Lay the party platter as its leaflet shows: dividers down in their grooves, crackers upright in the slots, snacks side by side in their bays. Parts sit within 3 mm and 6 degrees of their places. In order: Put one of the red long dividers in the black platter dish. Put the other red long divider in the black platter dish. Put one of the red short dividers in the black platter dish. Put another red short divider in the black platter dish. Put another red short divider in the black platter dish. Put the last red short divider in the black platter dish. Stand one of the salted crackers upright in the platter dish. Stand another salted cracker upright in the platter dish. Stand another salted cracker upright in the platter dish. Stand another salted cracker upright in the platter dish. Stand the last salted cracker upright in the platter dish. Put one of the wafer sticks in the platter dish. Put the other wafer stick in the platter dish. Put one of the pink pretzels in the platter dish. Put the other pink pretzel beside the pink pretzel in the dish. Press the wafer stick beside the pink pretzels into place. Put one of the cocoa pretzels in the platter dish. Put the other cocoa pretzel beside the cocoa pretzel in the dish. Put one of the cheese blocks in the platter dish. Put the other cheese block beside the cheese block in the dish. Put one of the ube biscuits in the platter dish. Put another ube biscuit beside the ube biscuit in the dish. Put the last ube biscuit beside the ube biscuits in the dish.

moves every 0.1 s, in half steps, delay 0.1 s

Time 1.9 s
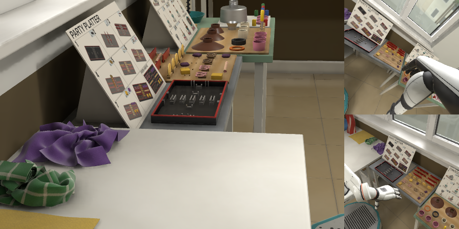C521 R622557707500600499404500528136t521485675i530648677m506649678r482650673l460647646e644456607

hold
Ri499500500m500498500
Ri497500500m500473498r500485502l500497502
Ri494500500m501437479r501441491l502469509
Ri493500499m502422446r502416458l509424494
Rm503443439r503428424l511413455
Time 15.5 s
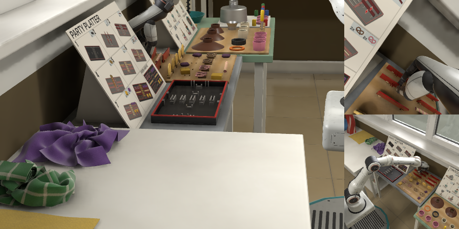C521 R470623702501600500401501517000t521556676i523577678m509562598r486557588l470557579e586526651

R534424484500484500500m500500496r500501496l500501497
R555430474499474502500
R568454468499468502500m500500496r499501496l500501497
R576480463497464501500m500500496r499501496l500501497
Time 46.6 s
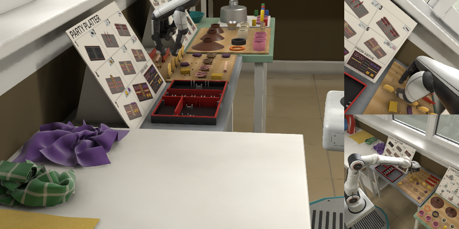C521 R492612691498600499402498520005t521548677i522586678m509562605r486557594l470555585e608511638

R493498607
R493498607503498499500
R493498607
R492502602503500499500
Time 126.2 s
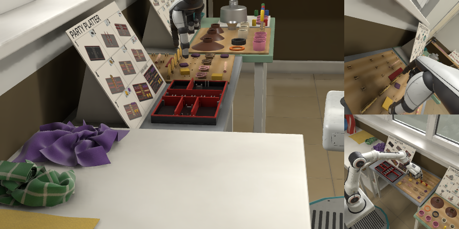C521 R502612705500600503484497599079t521498677i521635678m509562605r486558593l469555585e604511633

R476502570498536499500
R474514569498534499500
R477528566500530500500
R484540554500522500500
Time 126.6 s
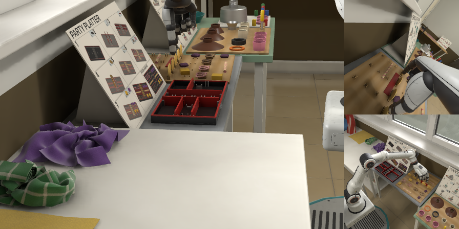C521 R496615720501600500510499599079t521498677i521635678m509562605r486558593l469555585e589521642

R492540538500514500500
R497524519
R500506504
hold
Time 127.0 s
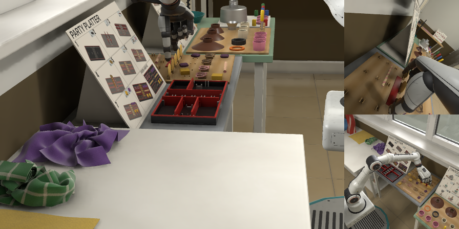C521 R494621727502600500519500598079t521498677i521635678m509562605r486558593l469555585e581529648

hold
hold
hold
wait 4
R501510498502498501500
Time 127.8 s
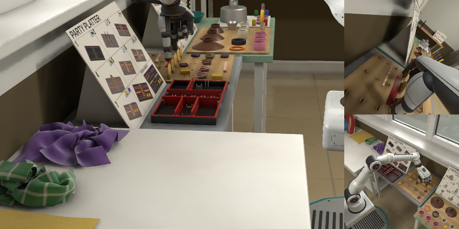C521 R495621727502600500519499598079t521498677i521635678m509562605r486558593l469555585e581528648

R504522498501496503500
R504526498
R503518499
R501512498
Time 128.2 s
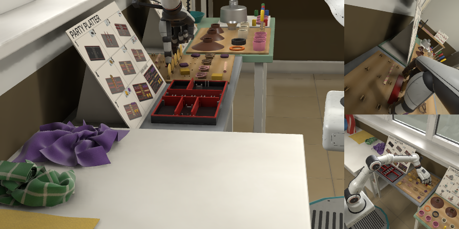C521 R495626727501600500517499599079t521498677i521635678m509562605r486558593l469555585e581528648

R501508498
hold
hold
R502500501
hold
